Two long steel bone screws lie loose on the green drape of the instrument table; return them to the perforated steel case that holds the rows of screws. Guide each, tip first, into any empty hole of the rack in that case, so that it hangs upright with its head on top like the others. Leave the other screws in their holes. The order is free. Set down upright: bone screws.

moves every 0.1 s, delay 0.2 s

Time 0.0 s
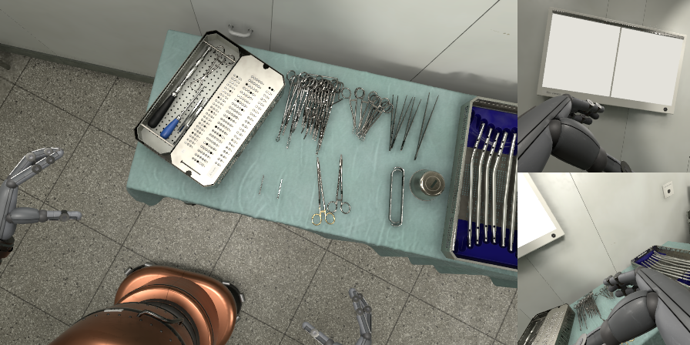C584 R530680210446530578584510554081t513490603i518589604m503590605r489590602e487611136 L426651263589534530516538409081t513510603i518411604m503411605r489410602e347608176

hold
Rm500499500
Ri498500500m500484499r500491501
Ri496500500m500463488r500464495
Ri496500500m501452468r502446473
Ri497500500m502463463r502455456
Rm502482472r502478459
Rr501496477
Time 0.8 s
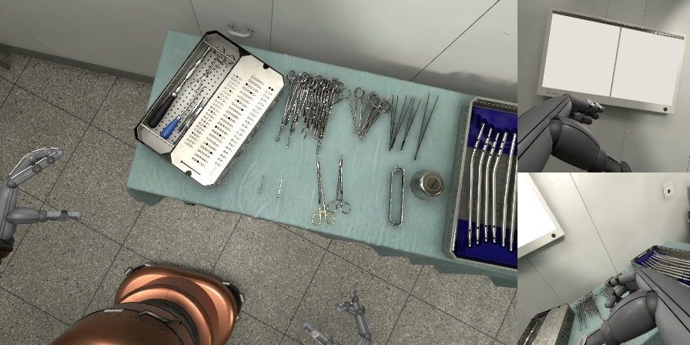C584 R530680210446530578584510554065t513490603i514589604m504546586r490545589e487611136 L426651263589534530516538409081t513510603i518411604m503411605r489410602e347608176

Rm500498494
Rt500501500i500499500m500500495r500500497
R499503502498500501500t500508501i499491500 L498500501
R498508506495501503500t500512496i500488495 L496500502500499500500
R496513510492501505500t500515490i500485488 L492499504500497500500
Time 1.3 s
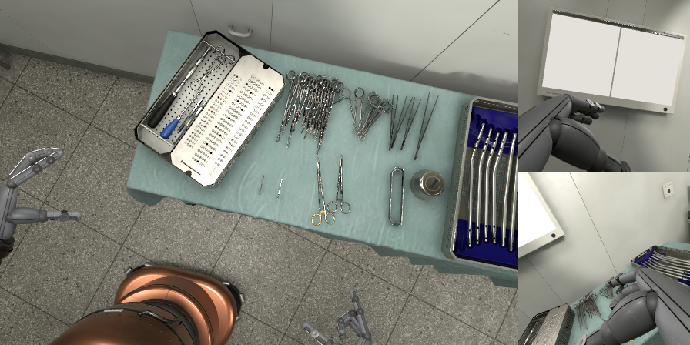C584 R530680210446530578584510554059t513490603i513588604m505536563r492534556e487611136 L426651263589534530516538409081t513510603i518411604m503411605r489410602e347608176

R494518514490501506500t500513487i500488487 L489499506500497500500
R492523517487502506500t500510490i500490492 L485500508500496500500
R491527520485503507500t501511494i501490497 L482500509500495500500
R491529522483504506500t501511498i501489500 L479500509500494500500
R491531523483504504500t501512499i501494500 L478500509500494500500
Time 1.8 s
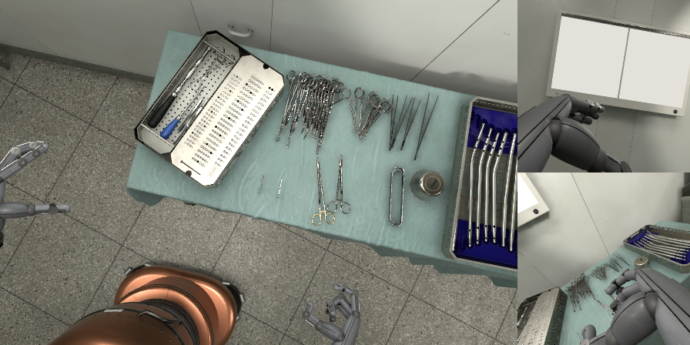C584 R527690217444540573583528548029t513510592i513567592m505537562r491534555e489612138 L420651266587534535522538410081t513510603i518411604m503411605r489410602e346609175

R490532524483505503500i501495500 L479500509500494500500
R489534525483506502500t500500499i501498499 L480500508500495500500
R489535526483507499500t500501498i502491496m500500498r500500498 L484499507500496500500
R489537526484507497500t500499500i500498500m500500501r501500500 L487499505500496500500
R488539527485508495500t500502501m500500501r500500501 L489500504500497500500
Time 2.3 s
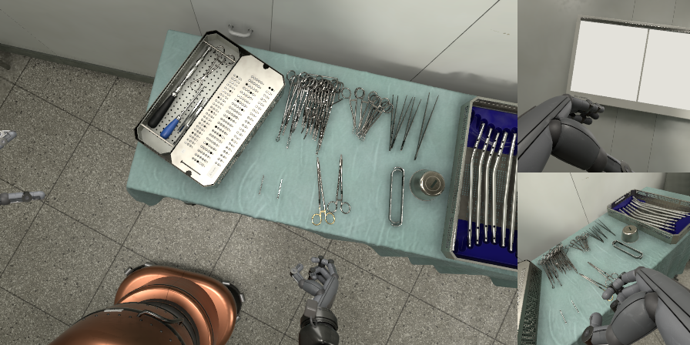C584 R521709229448559562585545528013t514521590i515557591m505537562r491534555e495615146 L409651270583534544531538413081t513510603i518411604m503411605r489410602e344609172

R488540528486509493500t500503500i500498501m500500501r500500501 L493500502500498500500
R489540528488510490500t501510497i501491496m500500497r500500498 L496500501
R488540527490510488500t500501500i499501500m500500499r500501500
R488540526493510486500i499504501m500500501r500500501
R489539526496510485500m500500502r500500501
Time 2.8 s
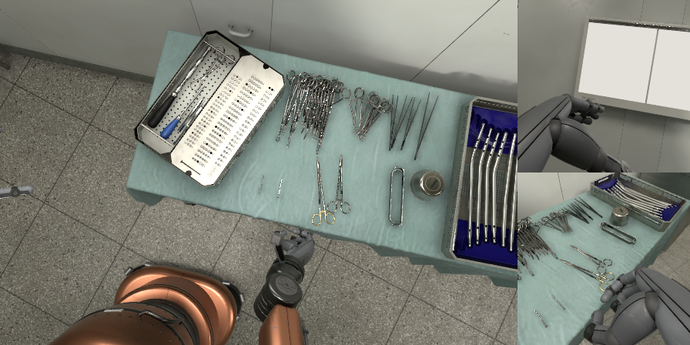C584 R515731244466579551593537503003t514527589i515550589m505536561r492534554e504626165 L405651272581534547534538414081t513510603i518411604m503411605r489410602e343609171

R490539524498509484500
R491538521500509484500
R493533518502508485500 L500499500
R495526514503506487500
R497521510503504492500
